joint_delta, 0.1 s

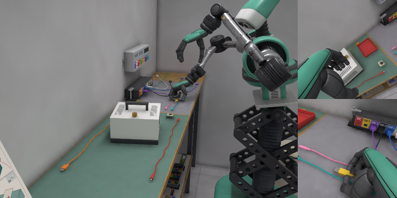R joints 99 44 -113 120 -150 47 -65, 483 -11 -2, 0 46 -89, 100 -1 0, 3, tips 18 33 106, 18 58 108, 7 43 71, -10 40 64, -21 39 57. L joints -30 84 85 131 94 -96 36, 372 331 308, 0 0 -100, -100 0 0, 61, tips 15 -9 125, 21 -85 126, 4 -85 125, -12 -86 122, -27 -87 110. Torso joints 193. Base. Camera 218 1621 538, 24 -92 -30, -97 -26 1

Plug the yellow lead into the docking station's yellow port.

R499499500497499499500497t500505498i501493497m500500497r500500497l500500498 L500501499499500501500501t500500500i500501500m500500500r500500500l500500500 B500500500
